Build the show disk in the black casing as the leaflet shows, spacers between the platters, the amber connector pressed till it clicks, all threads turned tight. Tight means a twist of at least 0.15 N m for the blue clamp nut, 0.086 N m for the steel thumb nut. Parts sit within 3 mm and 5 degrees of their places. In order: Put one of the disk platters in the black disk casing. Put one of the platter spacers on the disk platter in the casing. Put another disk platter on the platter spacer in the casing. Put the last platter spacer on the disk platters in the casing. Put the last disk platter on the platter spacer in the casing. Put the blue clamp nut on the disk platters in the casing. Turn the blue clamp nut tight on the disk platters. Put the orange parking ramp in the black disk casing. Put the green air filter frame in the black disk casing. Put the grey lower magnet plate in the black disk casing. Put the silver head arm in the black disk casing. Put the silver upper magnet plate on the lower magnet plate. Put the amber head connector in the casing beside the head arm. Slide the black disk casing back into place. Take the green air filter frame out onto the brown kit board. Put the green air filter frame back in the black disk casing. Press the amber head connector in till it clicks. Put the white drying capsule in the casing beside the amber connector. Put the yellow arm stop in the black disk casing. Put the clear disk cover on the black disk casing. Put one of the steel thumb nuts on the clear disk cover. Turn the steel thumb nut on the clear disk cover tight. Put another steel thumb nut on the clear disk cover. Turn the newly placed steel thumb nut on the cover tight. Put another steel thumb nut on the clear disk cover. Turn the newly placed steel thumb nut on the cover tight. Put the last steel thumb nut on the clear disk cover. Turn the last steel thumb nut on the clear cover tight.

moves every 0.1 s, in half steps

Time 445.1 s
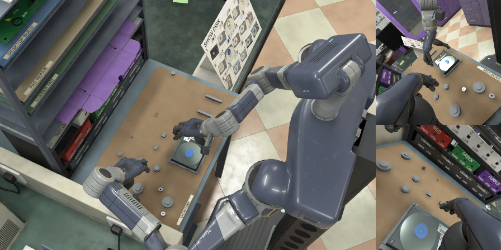C561 R512848422501600497410503544096t515482620i521610622m504612622r488613619l473605602e578820473 L466826376500600500442500419096t516511623i523397625m506401625r490460566l479461560e500784303

Lm500493500
Lt499496501i500503501m500502500
R507490510500494500500e503492516 L505502502500496500500t500485501i500514501m500511499
R511480524501484502500e513484534 L511508504500492500500t500487501i500515501m500511500
R517478547501468502500e538466568 L515510504500490500500t500488500i500511500m500512500
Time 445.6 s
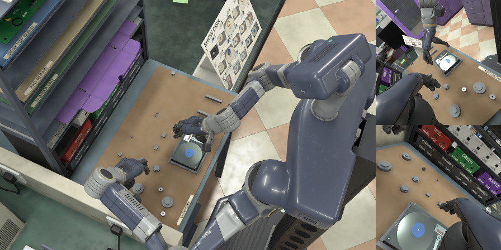C561 R513846424501600498408502539096t515482620i521610622m504612622r488613619l473605601e580818477 L466827376500600500444500417079t515500625i524407626m506404625r490460566l479461560e501785302

R526482570501452502500e573446596 L515510504500488500500t500489500i500510500m500512501
R532486589501442502500e603424604 L513510505500488500500t500488500i500511500m500512500
R537486595500434500500 L516512506500488500500t500487500i500511500m500512500
R538486592500434500500 L518516505500484500500t500489500i500511500m500512500
R535488585501440502500 L520520506501480502500t500491500i500512500m500512500
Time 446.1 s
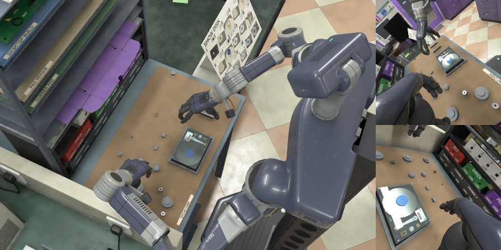C561 R521842447501600500401501484096t515482620i521610622m504612622r488613619l473605601e606795503 L470831378501600500455500411046t515483625i524422626m506422626r490460566l479461560e505789299

R525488568501454502500 L522522505501478502500t500491500i500511500m500511500
R516490550499468503500 L522524505500478500500t500492500i500506500m500506500
R509494529498480501500 L522524505500478500500t500497500i500503500m500504500
R503498512500492500500 L522524505500478500500i500502500
L522524505500478500500t500496499i500504499m500504499r500500499l500500499e525516488
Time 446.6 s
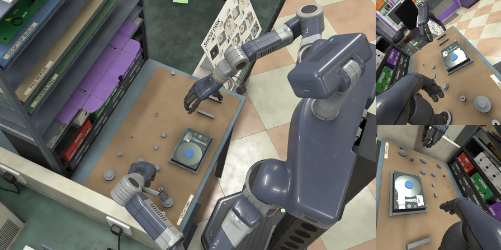C561 R525840459500600500409500458096t515482620i521610622m504612622r488613619l473606601e615778509 L476837379500600500475500403026t515475625i524433626m506433626r490460566l479461560e513795295

L522524505500480500500t500498500i500501500m500501500r499500500l501500500
L524522504500480500500r499500500
L524522504500478500500r500500501
L520522506500480500500i500499500m500499500
L518520505500484500500
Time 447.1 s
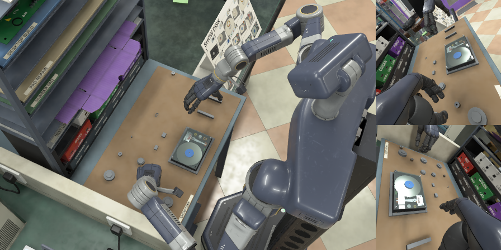C561 R525840459500600500409500458096t515482620i521610622m504612622r488613619l473606601e615779509 L481844381500600500495500400023t515473625i524434626m506434626r490460566l479461560e521800293

L515518504500488500500
L512518501500490500500
L510516502500490500500
L510516502500490500500
L510516502501492502500
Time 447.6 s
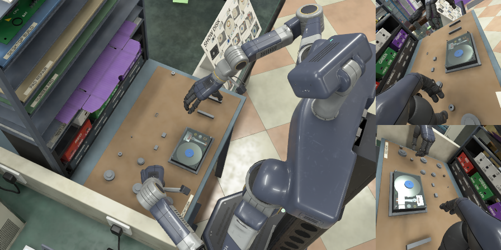C561 R525840459500600500409500458096t515482620i521610622m504612622r488613619l473606601e615779509 L484849382501600500505500400024t515473625i524434626m506434625r490460566l479461560e526804293

L507514501
L504510500500498500500
L502512499
L501512497e497498499
Re496494502 L501512497
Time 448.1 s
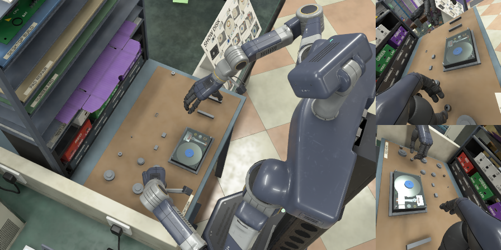C561 R525840459500600500409500458096t515482620i521610622m504612622r488613619l473606601e615779509 L485853382500600500508500400024t515473625i524434626m506434625r490460566l479461560e528806293

L502508499
hold
hold
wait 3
R501498497 L501500497
hold
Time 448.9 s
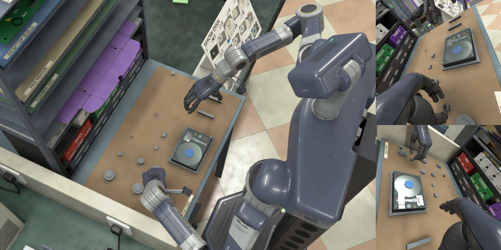C561 R525840459500600500409500458096t515482620i521610622m504612622r488613619l473606601e615778509 L485854382500600500508500400024t515473625i524434626m506434625r490460566l479461560e528805293

hold
L502500499
L502512499
L501526502
L501528502
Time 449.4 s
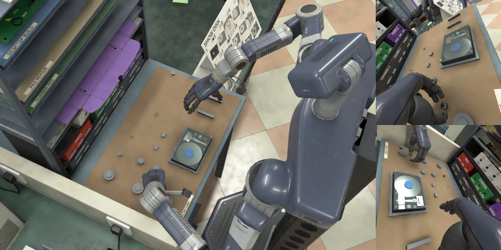C561 R525840458500600500409500458096t515482620i521610622m504612622r488613619l473606601e615778509 L485858382500600500508500400024t515473625i524434626m506434625r490460566l479461560e529807294

L503522501
hold
L501502497
hold
Lt500494500i500506500m500505500
hold
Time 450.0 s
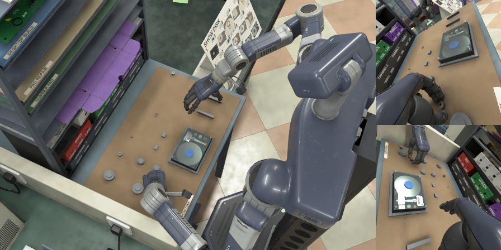C561 R525840458500600500409500458096t515482620i521610622m504612622r488613619l473606601e615778509 L485860382500600500508500400024t515472625i524434626m506434625r490460566l479461560e530808294

Lt500494500i500506500m500505500
Lt500494500i500506500m500506500
Lt500495500i500506500m500505500
Lt500494500i500506500m500506500
Lt500498499i499501499m500506499
